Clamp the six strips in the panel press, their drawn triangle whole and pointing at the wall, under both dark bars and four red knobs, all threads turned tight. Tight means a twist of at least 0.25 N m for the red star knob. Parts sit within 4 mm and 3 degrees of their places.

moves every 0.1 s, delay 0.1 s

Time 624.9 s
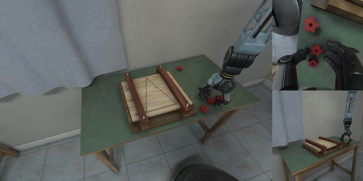C547 R602644362500600500450500586048t500463676i530534678m500534678r470534678e593465326

hold
hold
R500499500
Rt500504500i500496500m500497500r500496500
Rt500505500i500495500m500495500r500494500
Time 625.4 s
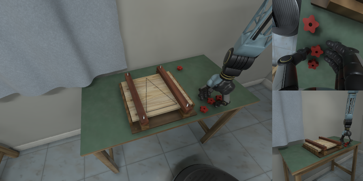C547 R602646362500600500450500586048t500463676i530534678m500534678r470534678e595466327

Rt500505500i500495500
Rt500505500i500495500m500495500r500494500
Rt500505500i500495500m500495500r500495500
Rt500501500i500499500m500499500r500499500
Rt500506498i500498499m500498499r500498499
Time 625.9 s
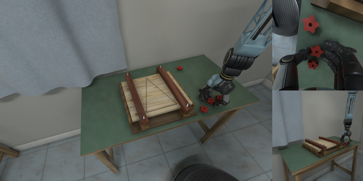C547 R602646362500600500450500586037t500469676i530527678m500529678r470527678e595466327

Rt500511496i500497498m500495498r500496498
Rt500514495i500494498m500492498r500494498
Rm500491498
Rt500510497i500496499m500488497r500496499
Rt500509498i500497500m500486497r500497500
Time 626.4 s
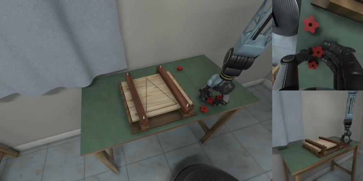C547 R602646362500600500450500586034t500474674i530522676m500531679r470521677e595466327

Rm500485496
Rr500498500
Rt500508498m500487497
R500497500t500506499i500501501m500489498r500501500
R500493500t500504500m500490498
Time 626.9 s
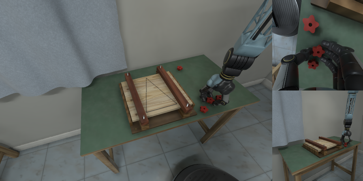C547 R602646362500600500450500586034t500474675i530519676m500531679r470518676e595466327

R500483500t500503500i500502501r500502501
R500470500t500503500m500491498r500502501
R497459499t500502499i500502500m500492498r500503501e485474464
R494452497t500501499i500503500m500493498
R483456494r500502500
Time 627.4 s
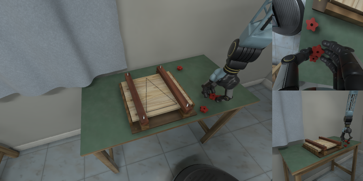C547 R602634362499600500450499586035t500472676i530521677m500530679r470520677e592458317

R470467490m500494499
R455479487t500504499m500492498
R445488484t500508498i500498500m500491498r500498500
R441492481t500509498i500497500
R440493480m500491498
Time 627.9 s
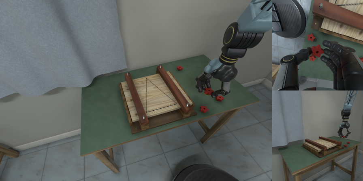C547 R584618356500600500450499586035t500471676i530524677m500529678r470522677e583449297

R440493481r500498500
R440493481t500506499m500492498r500499500
R440493481t500503499i500501500r500501500e475499478
R441493481t500502499i500502500m500493498r500502500e475500478
R441493481i500503500m500494498r500503500
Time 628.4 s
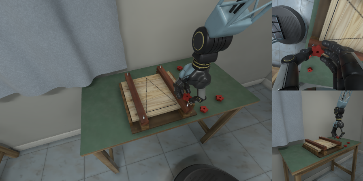C547 R553615344500600500450500586034t500472676i530521677m500530679r470520677e570447284

R440493482t500502500m500494499
R440493481t500503499i500501500m500493498r500501500
R440493481t500506498i500499500m500492498r500499500
R443495482t500508498i500498500m500492498r500498500
R447499483
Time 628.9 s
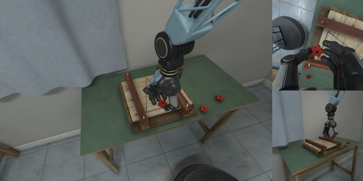C547 R522611332500600500450500586035t500471676i530524677m500529678r470522677e558449273

R458506486m500491498
R472514491t500504499i500501500m500493498r500501500
R486517496t500502499m500494498
R495514499t500502500i500502501m500494499
R500508500
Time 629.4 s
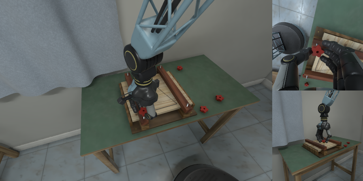C547 R503615325501600500450500586035t500472676i530523677m500530679r470521677e547454271

R501503500r500501500
Rt500503499
hold
hold
R501501501
